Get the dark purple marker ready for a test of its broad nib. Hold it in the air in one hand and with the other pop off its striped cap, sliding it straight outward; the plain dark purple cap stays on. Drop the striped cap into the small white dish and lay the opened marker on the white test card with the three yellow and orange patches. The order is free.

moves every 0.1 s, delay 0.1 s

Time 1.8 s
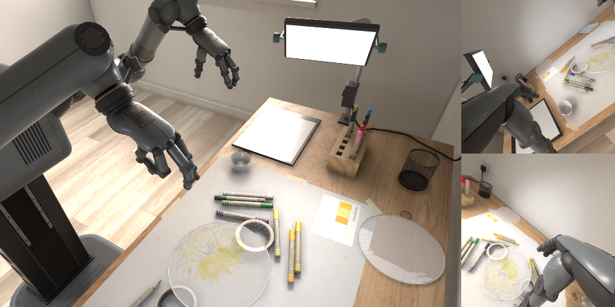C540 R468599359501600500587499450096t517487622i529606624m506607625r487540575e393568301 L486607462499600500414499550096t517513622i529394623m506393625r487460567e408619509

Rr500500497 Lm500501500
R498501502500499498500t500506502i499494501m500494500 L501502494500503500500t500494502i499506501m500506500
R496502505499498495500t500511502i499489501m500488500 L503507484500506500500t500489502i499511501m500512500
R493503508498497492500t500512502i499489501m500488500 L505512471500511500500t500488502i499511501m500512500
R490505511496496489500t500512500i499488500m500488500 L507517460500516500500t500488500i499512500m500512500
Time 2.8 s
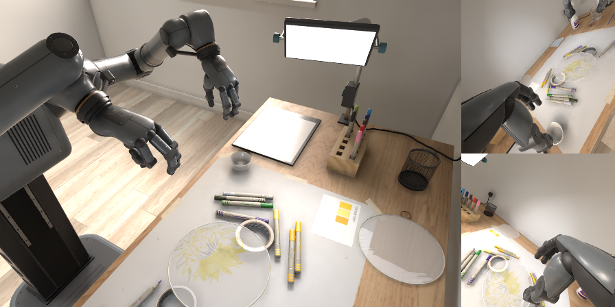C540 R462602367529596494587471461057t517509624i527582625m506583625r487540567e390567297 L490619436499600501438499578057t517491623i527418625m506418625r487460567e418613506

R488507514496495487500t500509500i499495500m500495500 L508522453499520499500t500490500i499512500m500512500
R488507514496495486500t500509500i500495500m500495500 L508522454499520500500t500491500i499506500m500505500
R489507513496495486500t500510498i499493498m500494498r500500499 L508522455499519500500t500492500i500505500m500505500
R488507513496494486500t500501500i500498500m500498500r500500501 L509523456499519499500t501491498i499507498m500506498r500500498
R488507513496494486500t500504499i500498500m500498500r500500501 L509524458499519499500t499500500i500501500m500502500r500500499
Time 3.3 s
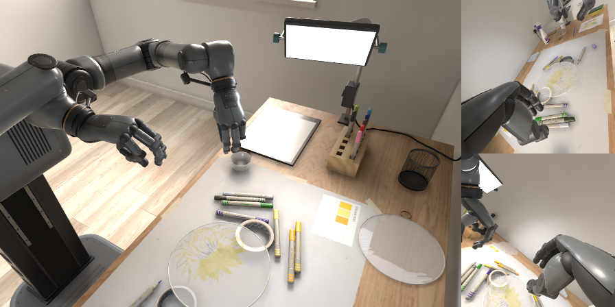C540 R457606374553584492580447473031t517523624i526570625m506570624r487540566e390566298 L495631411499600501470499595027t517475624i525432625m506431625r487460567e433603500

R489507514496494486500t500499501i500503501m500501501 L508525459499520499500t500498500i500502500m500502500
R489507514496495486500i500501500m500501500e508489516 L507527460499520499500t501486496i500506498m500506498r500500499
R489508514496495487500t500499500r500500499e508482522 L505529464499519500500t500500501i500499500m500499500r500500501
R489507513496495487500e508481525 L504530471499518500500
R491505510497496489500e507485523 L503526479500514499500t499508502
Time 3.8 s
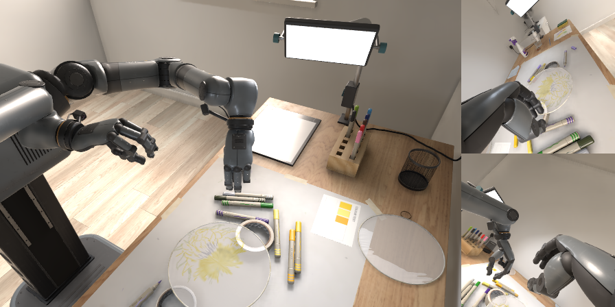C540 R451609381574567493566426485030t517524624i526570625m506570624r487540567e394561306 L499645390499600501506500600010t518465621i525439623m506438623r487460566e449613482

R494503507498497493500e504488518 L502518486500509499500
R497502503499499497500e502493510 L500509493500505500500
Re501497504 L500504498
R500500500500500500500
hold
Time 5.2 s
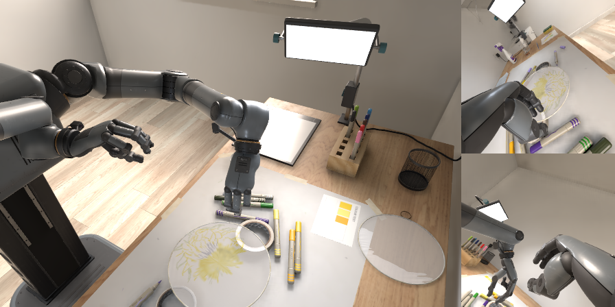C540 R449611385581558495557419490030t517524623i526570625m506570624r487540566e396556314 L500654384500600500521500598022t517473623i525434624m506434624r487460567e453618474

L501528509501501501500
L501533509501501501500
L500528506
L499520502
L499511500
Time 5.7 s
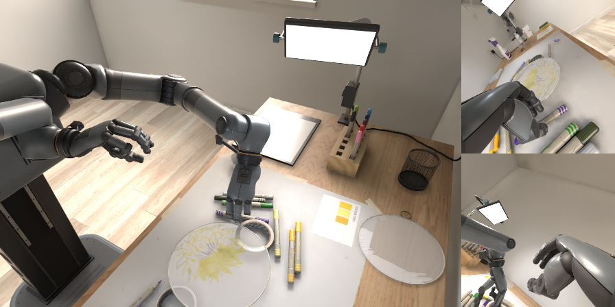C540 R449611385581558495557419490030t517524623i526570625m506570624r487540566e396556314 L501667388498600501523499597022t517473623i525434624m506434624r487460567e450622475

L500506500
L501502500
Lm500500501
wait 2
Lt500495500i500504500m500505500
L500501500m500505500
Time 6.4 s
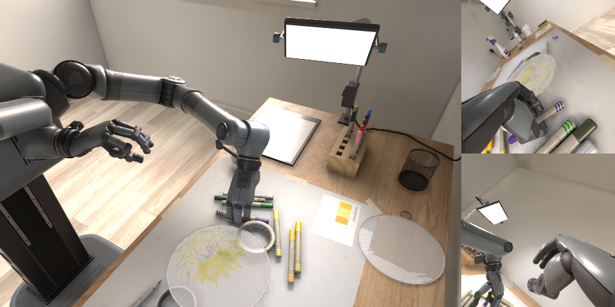C540 R449611385581558495557419490030t517524623i526570625m506570624r487540566e396556314 L500670388498600501523499597022t517473623i525434624m506434625r487460567e450624475

Li500505500m500506500
Lt500496500i500505500m500505500
Lt500496500i500505500m500505500
Lt500501500i500505500m500500499
R500500500 Lt500496499i500501499m500502499r500500499
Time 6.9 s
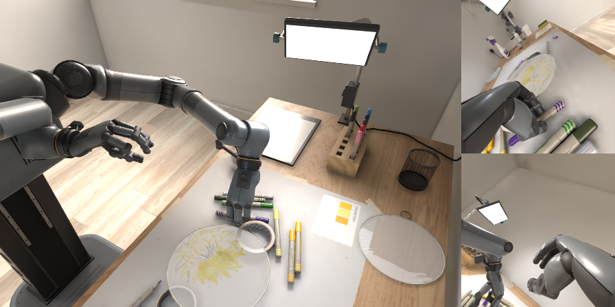C540 R449611385581558495557419490030t517524623i526570625m506570624r487540566e396556314 L500670388498600501523499597012t517469624i525440625m506440625r487460567e450624475

Lr500500497
Lt501493498i500501499m500503499
Lt501494499r500500497
Li500503500r500500498
hold
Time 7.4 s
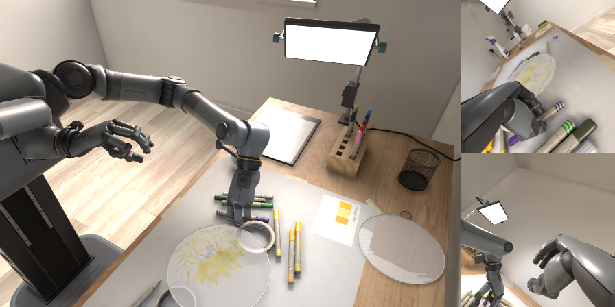C540 R449611385581558495557419490030t517524623i526570625m506570624r487540566e396556314 L500670388498600501523499597011t517468624i525440625m506441625r487460564e450624475

Lr500499498
hold
L500500500
L500499500
L500498500
L500497500
L500496500
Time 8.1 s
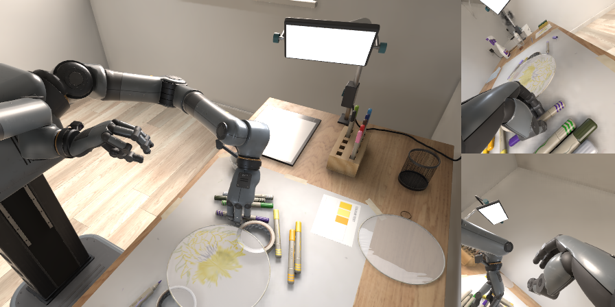C540 R449611385581558495557419490030t517524623i526570625m506570624r487540566e396556314 L500670388498600501523499597011t517468624i525440625m506441625r487459561e450623475

L499495499
L499495499
L500494500
L500495500
hold
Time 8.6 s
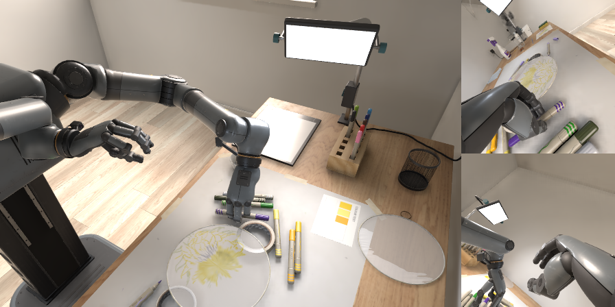C540 R449611385581558495557419490030t517524623i526570625m506570624r487540566e396556314 L500668388498600501523499597011t517468624i525440625m506441625r487459561e450623475

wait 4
L499501500
hold
hold
hold
R501500499500500499500e499497502 L500497500
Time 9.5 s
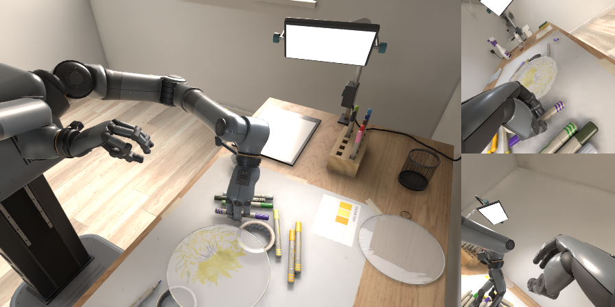C540 R449611385581558495557419490030t517524623i526570625m506570624r487540566e396556314 L500667388498600501523499597011t517468624i525440625m506441625r487459561e450623475

R502500497500501499500e498493505 L500493500500500501500
R504499495499502498500e498491506 L500487499501500502500
R507499493498502498500e497490507 L499482497501500503500
R510499490498503497500e497489509 L498474493501501504500
R511499487498504496500e497487513 L496468488502501506500
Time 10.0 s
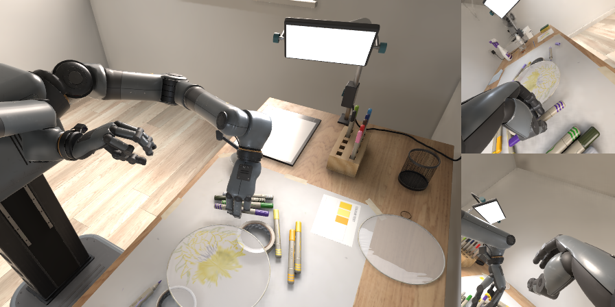C540 R451610382583555492555417490030t517524623i526570625m506570624r487540566e395553316 L500661387495600502523499597011t517468624i525440625m506441625r487459561e452621474

R513499485498505495500e498487515 L494462481502502509500
R514499484498506495500e498488517 L492460476503502511500
R515499483498506495500e498489518 L491460472503502512500
R515499483498506495500e499491518 L490459469504502513500
R515499484497505494500e500492518 L489458467504502514500
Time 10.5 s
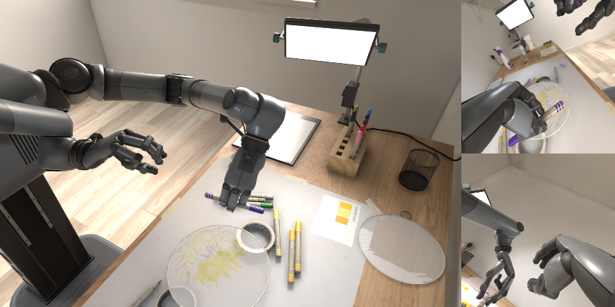C540 R459610373586547482546412488030t517524623i526570625m506570624r487540566e393546324 L496640375477597507527499596011t517468624i525440625m506441625r487459561e459615461

R514499484497505495500e501494519 L489460467504502514500
R513499485498505495500e501494519 L489463469503502513500
R511499488498504496500e500495519 L490469473503502511500
R508499492498503497500e500496516 L493478481502501508500
R505499495e499497511 L496486488501501505500
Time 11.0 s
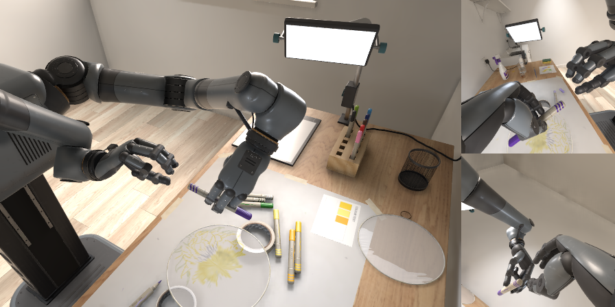C540 R466609366588538473537408489030t517524623i526570625m506570624r487540566e393543334 L490621359455588515531499595011t517468624i525440625m506441625r487459561e465606439

R502500498500501500500e500499506 L498494495
R501500500500501500500
L500500500t499495499i500503499m500502500
hold
hold
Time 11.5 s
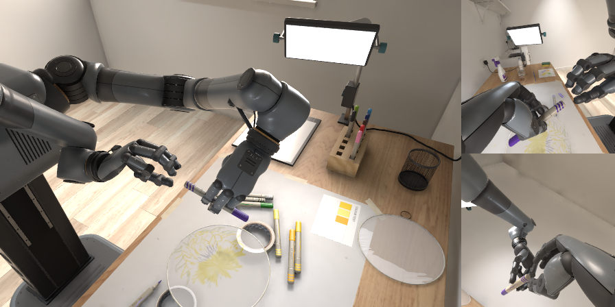C540 R467609365588538471536407489030t517524623i526570625m506570624r487540566e393542337 L489618357453587516531500595011t516468624i525441625m506441625r487459561e466604435

R503501498501499500500e500500502
R507502497501499499500e500499506
R512504496501498499500e501500511
R514506496e502501513
R514506495e503503509 Lt501495498
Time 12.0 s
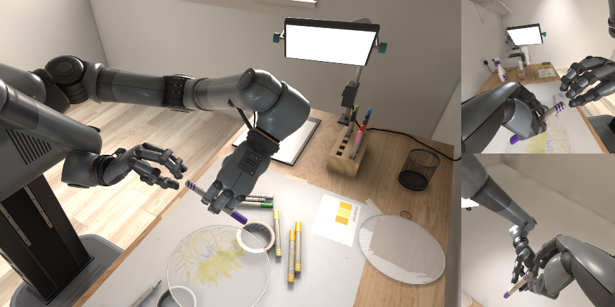C540 R471610363589537474535407488030t517524623i526570625m506570624r487540566e394542340 L489618357453587516531500595011t516468624i525441625m506440625r487459561e466604435

R511507496
R508505497
R505503499
hold
R500500500
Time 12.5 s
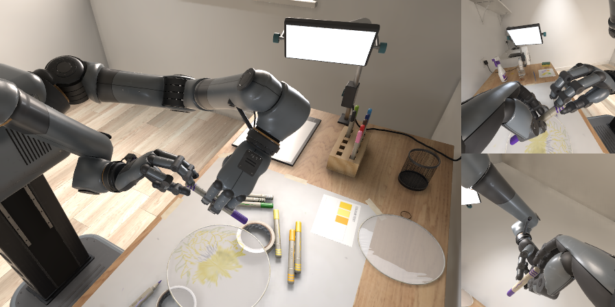C540 R476613362589537474535407488030t517524623i526570625m506570624r487540566e396544342 L489618357453587516531500595011t516468623i525441625m506440625r487459561e466604435

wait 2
Rt500505500i500495500m500496500
hold
Rm500496500 Lt502495499m500503499
Rt500504500i500495500m500495500
Ri500495500
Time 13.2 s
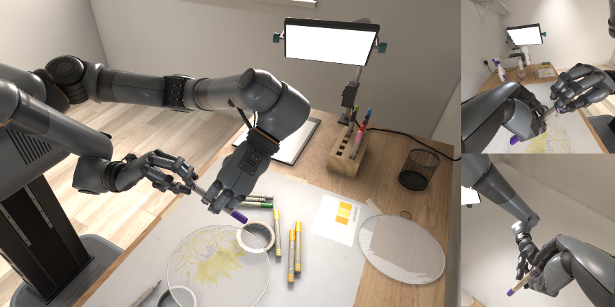C540 R476613362589537474535407488021t517528623i525565625m506567624r487540566e396544342 L489618357453587516531500595011t516468623i525441625m506440625r487459561e466604435

Rt500503500i500495500m500495500
Rt500504500i500495500m500495500
Ri500495500m500495500
Rt500504500i500495500m500495500
Rt500499500i500499500m500495500
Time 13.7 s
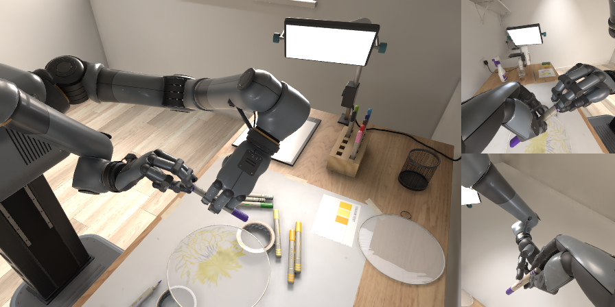C540 R476613362589537474535407488010t517533624i525558625m506559624r487540566e396544342 L489618357453587516531500595011t517469624i525441625m506441625r487459561e466604435

Rm500495500
Rm500495500
Rt501512497i499493498m500497498r500500499
Rt502521493i499489496m500494496r500500497
Rt501516495i499493497m500497497
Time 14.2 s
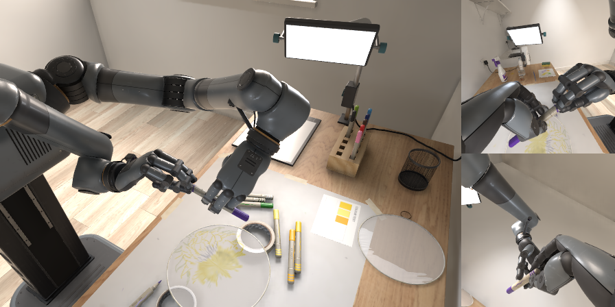C540 R476613362589537474535407488007t517532624i524557625m506554625r487540566e396544342 L489618357453587516531500595011t517469624i525441625m506441625r487459561e466604435

Rt501516495i499491497m500495497r500500497
Rt502517494i499490496m500493496r500500497
Rt502519494i499489496m500492496r500500497
Rt502519493i499488495r500500497
Rm500491496r500500497
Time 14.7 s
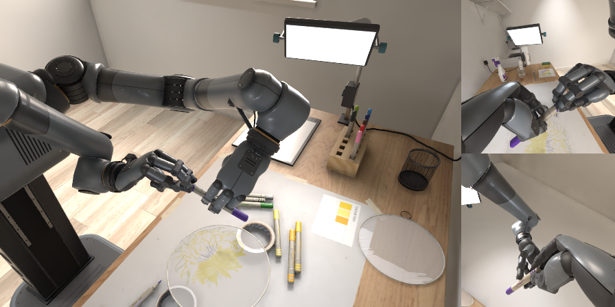C540 R476613362589537474535407488004t517535623i524556625m506555624r487540561e396544342 L489618357453587516531500595011t517468624i525441625m506441625r487459561e466604435

Rt503520492m500491495
Ri499488495r500501498
Rt503521492i499487495
Rm500491495r500501499 Lt499495499
Rm500490495r500501499
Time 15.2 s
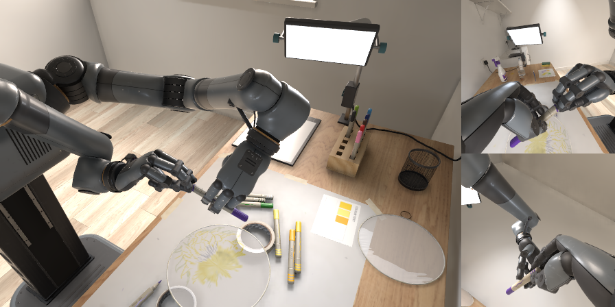C540 R476613362589537474535407488003t517536623i524556625m506555624r487541558e396544342 L489618357453587516531500595011t517468624i525441625m506441625r487459561e466604435

Rt503522491r500501499 L500500500500499500500t500498499i500501499m500501499
Rt503523490i499486494r500501499 Lt501500500i500501500m500501500
Rr500501499 L500501501502497500500t501501500i500499500m500499500
Rt503524490i499485494m500489494 L499502501503495499500t500502500i500498500m500498500
L498502500503495498500t500502500i500497500m500497500
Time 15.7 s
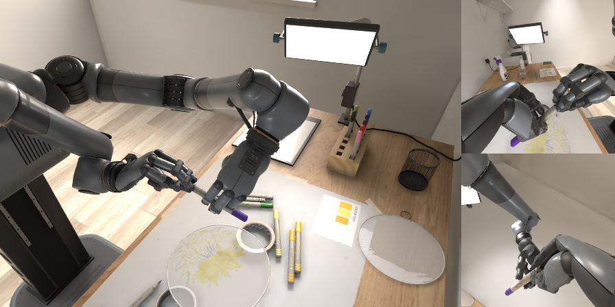C540 R476613362589537474535407488003t517536623i524556625m506555624r486543556e396544342 L489619357452586516528498596013t517470624i525440625m506440626r487459561e466604435

Lt500503500i500497500m500497500
Rt504525489i499484493 L499500500500499500500i500497500m500497500
Lt500501500
L500500500i500498500m500497500r500501502
Lt500494500i499506500m500507499r500501506
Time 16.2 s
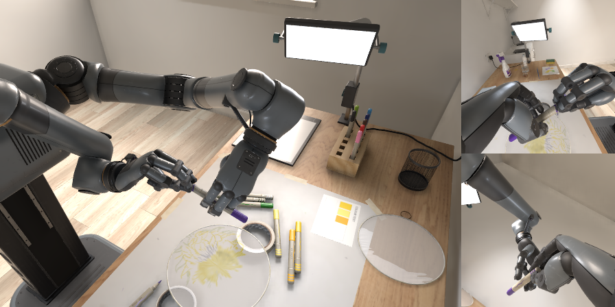C540 R476613362589537474535407488003t517536623i524556625m506555624r486543556e396544342 L489619357453587515524496597020t517472624i525436625m506436625r487459561e466604437

Li499506500m500507499r500501505
Li499506500
Lt499500500i499506500m500501500
Lt500493498i500504499m500504498
Lt502482494i499508497m500509496r500499498
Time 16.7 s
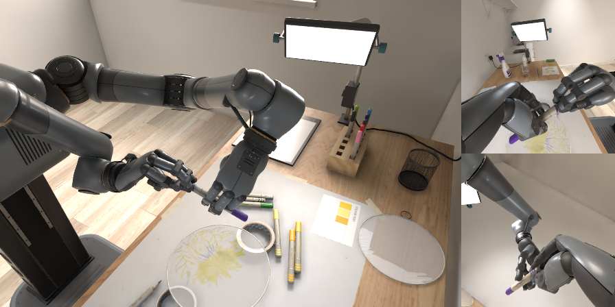C540 R476613362589537474535407488003t517536623i524556625m506555624r486543556e396544342 L489619357453587515524496597013t517470624i524442626m506440625r487460566e466604437

Lt503472489i499512494m500513493r500500497
Lt504471488i499514494m500514493
Lt504471488r500500497
Li499514494r500500497
hold
Lr500500497
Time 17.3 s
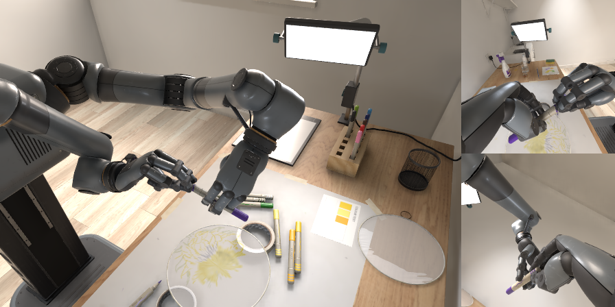C540 R476613362589537474535407488003t517536623i524556625m506555624r486543556e396544342 L489619357453587515524496597009t516467623i524442625m506441624r487460562e466604437

hold
hold
R498499500 Lr500499498
R496498501
R494497502
R492495502 Li499515494r500499499
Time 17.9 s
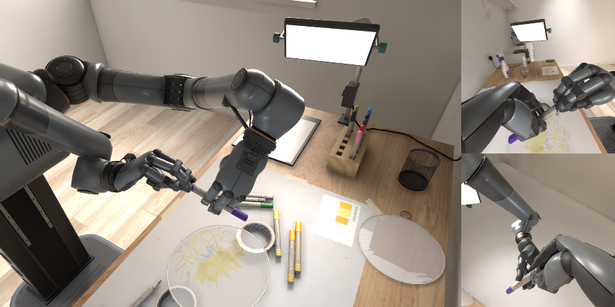C540 R476613362589537474535407488003t517536623i524556625m506555624r486543556e395544342 L488619357453587515525496597009t517467623i524442625m506441624r487459558e466604437

R488492504e492490507
R486491504e490488509
R485492504t503524490i499483493e490488511
R486492503e490489509
R490494502e492492508
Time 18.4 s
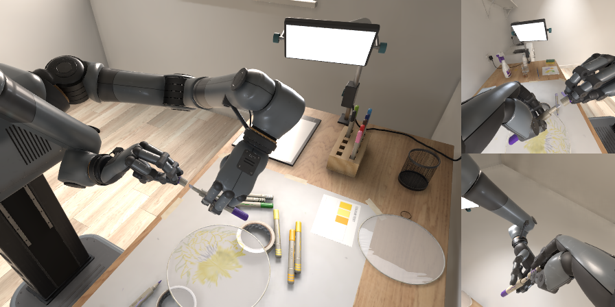C540 R469609364589537474535407488002t517537623i524556625m506555624r486543556e391539345 L489619357453587515524496597009t517467623i524442625m506441624r487458557e466604437

R493496501e494494507
Re497497505
hold
hold
hold
R503504506501498503500 L508503503501496498500
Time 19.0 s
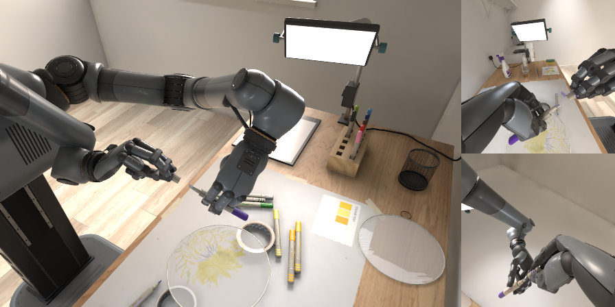C540 R466607364589537474535407488002t517537623i524556625m506555624r486543556e388536348 L489619357453587515524496597009t517467623i524442625m506441624r487458557e466604437

R508509512502497506500 L516508506501492497500
R513515519503495510500 L526513509502488495500
R516520524504493513500 L533517512502485494500
R517521526505492513500e508508490 L536518513502483493500
R518522527505492514500e510512487 L536518513503483493500
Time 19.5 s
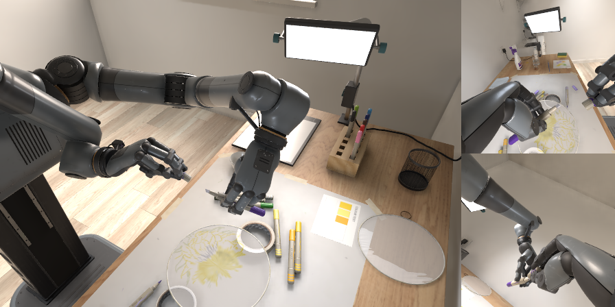C540 R471614372585550482548413487002t517537623i524556625m506555624r486543556e390538347 L499624361457590510508492599009t517467623i525442625m506441624r487458557e465605441

R518522528505492514500 L536517512503483493500
R518522528505491514500 L535518512502483493500
R519522529505491513500e513516490 L535518512502483493500
R519523529505491513500 L535518512502483493500
R519523530505490513500 L536518511503483492500
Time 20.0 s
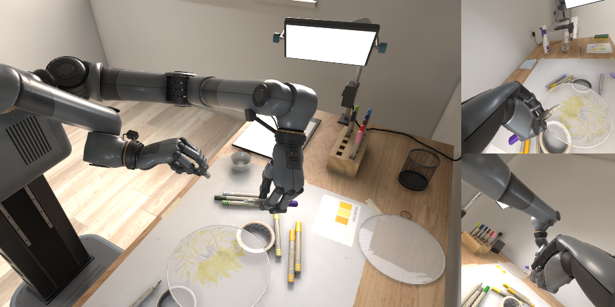C540 R481627388571571498570429490002t517537623i524556625m506555624r486543556e396545342 L519634367466594502475489596009t517467623i524442625m506441624r487458557e465606446

R519524531505489512500e516527491 L535518511503483492500
R520524533505489511500e517530492 L535518512502482492500
R521524532505488510500 L535519512502483493500
R520522535505487508500 L536518512503483493500
R519522536505486506500e515536503 L535518511503483493500
